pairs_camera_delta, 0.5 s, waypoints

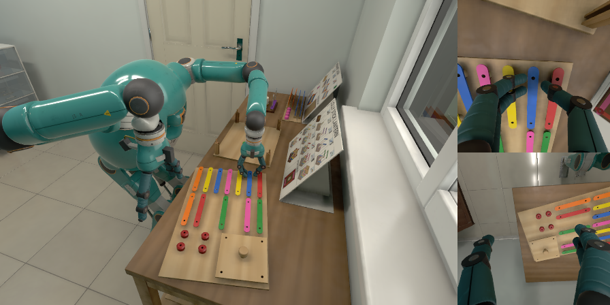R -162 93 587, -3 82 57, 31 -53 78, 126, tips 0 -75 146, 12 74 147, -12 74 147. L 88 82 999, -2 82 57, 99 8 -8, 22, tips 0 20 146, 12 -19 147, -12 -19 147. Base. Camera 666, 3 -82 -57

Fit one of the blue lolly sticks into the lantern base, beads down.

R: position x=+0 y=+0 z=+0 | L: position x=+0 y=+7 z=+5 rotation rx=+0.0 ry=+0.1 rz=+0.0 grip=-21 thumb thumb_x=+0 thumb_y=-11 thumb_z=-3 index index_x=+0 index_y=+7 index_z=-2 middle middle_x=+0 middle_y=+8 middle_z=-2
